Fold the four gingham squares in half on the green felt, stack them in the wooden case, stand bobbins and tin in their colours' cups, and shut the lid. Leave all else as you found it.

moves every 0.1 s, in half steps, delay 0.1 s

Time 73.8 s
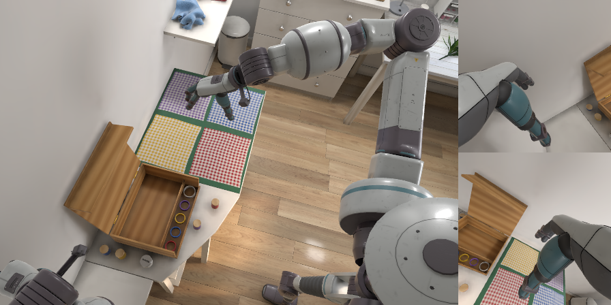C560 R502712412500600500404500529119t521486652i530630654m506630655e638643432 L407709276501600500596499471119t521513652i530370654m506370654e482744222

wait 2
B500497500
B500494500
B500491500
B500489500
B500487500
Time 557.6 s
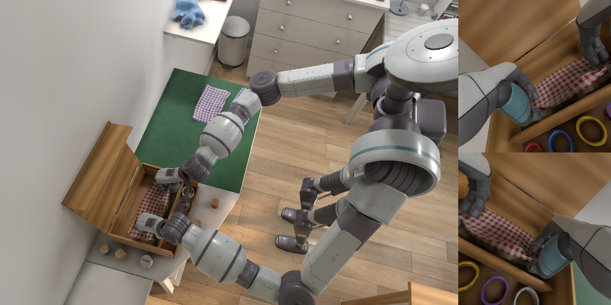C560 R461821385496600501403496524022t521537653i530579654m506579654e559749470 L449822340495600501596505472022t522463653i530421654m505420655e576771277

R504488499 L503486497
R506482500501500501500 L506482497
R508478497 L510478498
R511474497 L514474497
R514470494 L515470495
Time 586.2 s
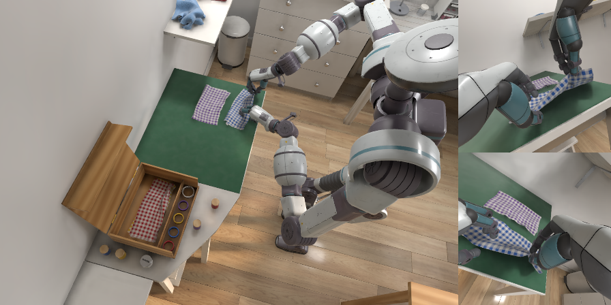C560 R561812519500600500406500533000t523553653i530574653m506562655e675713569 L553824487466582546579551466036t521470653i530414654m506414654e595808338

hold
L500502503
L502502507501500499500
L503500511
L505500515
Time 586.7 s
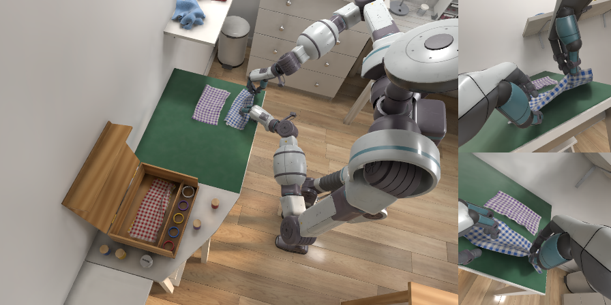C560 R560812519500600500406500533000t523553653i530574653m506562655e675713569 L553824488467582546579551467036t521470653i530414654m506414654e596808339

L505500518
L503500520500502497500
L499500518
L493500516
L485500516
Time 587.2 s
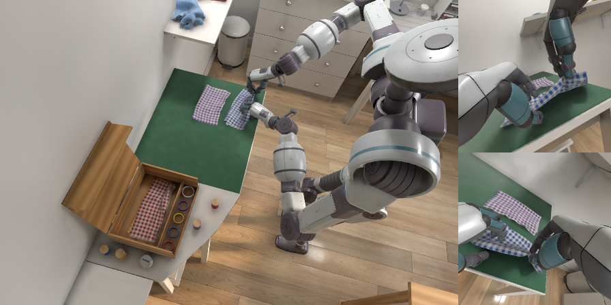C560 R560812519500600500406500533000t523553653i530574653m506562655e675713569 L553824493468583547580550466036t521470653i530414654m506414654e596809344

L476500513e480494515
L470498508
L469500501
L473500493
L477498486
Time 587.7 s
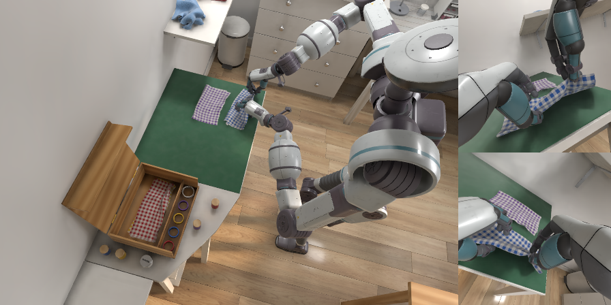C560 R560812519500600500406500533000t523553653i530574653m506562655e675713569 L546824494468583547580550466036t521470653i530414654m506414654e592807345

L483496481
L484496476
L488496475e488494478
L490498476497498500500e490494482
L493496482494496503500
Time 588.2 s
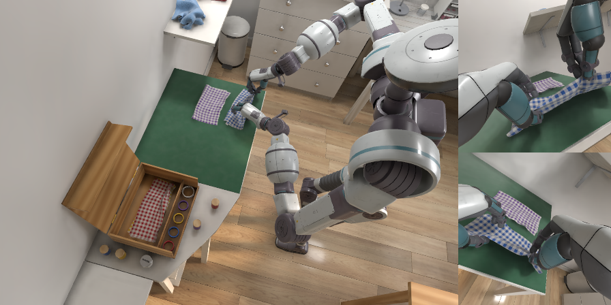C560 R561812519500600500406500533000t523553653i530574653m506562655e675713570 L542823489468583546580550466036t521470653i530414654m506414654e589806340

L494496486492496503500
L496498487492494503500
L496496487492494503500
L497498489492494503500
L496496490492496503500
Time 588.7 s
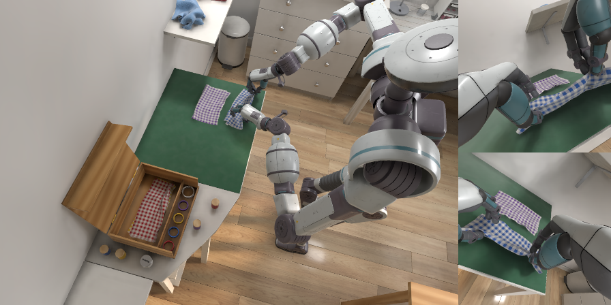C560 R561812519500600500406500533000t523553653i530574653m506562655e675713569 L541822485464585539580550466036t521470653i530414654m506414654e589806340

L497498494493496504500
L497498497494496503500
hold
L500498500497498500500
hold
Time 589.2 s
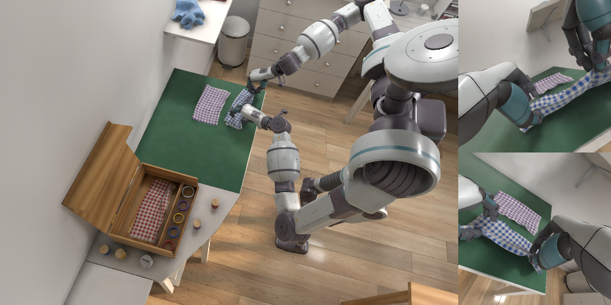C560 R561812519500600500406500533000t523553653i530574653m506562655e675713569 L540822484461586534580550466036t521470653i530414654m506414654e590806342

L501500499499500501500
hold
L500500500
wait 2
L499502501497500497500
L497502500493498493500
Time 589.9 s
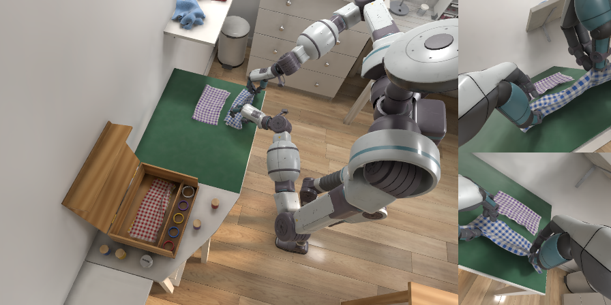C560 R561812519500600500406500533000t523553653i530574653m506562655e675713569 L540822484461586533580549466036t521470653i530414654m506414654e590806342

L494504503487496488500e485494524
L494506503481496482500
L493506504478496479500
L493506504478496479500
L492506503478496479500
